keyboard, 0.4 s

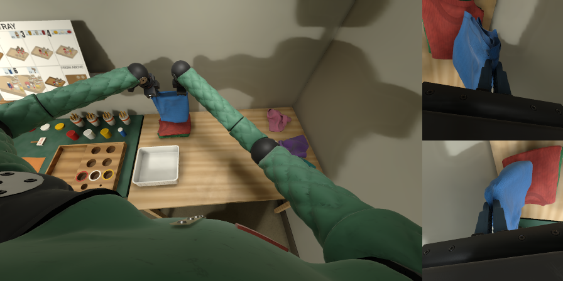R -162 622 733, -16 90 41, 2 42 -91, 5. L -298 623 720, 9 90 43, -14 -42 90, 5. Base. Camera 1678, 0 84 55, 100 0 0

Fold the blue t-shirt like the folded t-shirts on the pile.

R> d41 r8 s23 k1 x5 L> d41 r8 s22 k1 e1 x5
